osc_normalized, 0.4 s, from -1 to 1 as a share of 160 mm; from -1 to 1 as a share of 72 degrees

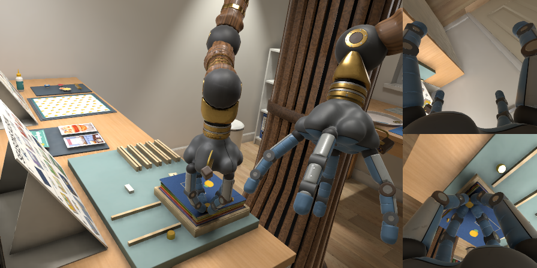R 562 205 93, 0 0 -100, -2 -100 0, 14, tips 0 -17 179, 15 0 179, 0 17 179, -18 0 179. L 555 456 243, 47 22 -85, -36 93 4, 195, tips 0 110 179, 110 0 179, 0 -110 179, -110 0 179. Base. Camera 979 676 531, -58 -72 -38, -80 59 10

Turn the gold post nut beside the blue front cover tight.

[0.000, -0.003, -0.006, -0.001, -0.003, -0.342, 1.00, 0.000, 0.000, 0.000, 0.000, 0.000, 0.000, 0.000, 0.000, 0.000, 0.000, 0.000, 0.000, 0.000, 0.000, 0.000, 0.000, 0.000, 0.000, -1.00, 0.000, 0.000, 0.000, 0.000, 0.000, 0.000, 0.000, 0.000, 0.000, 0.000, 0.000, 0.000, 0.000, 0.000, 0.000]
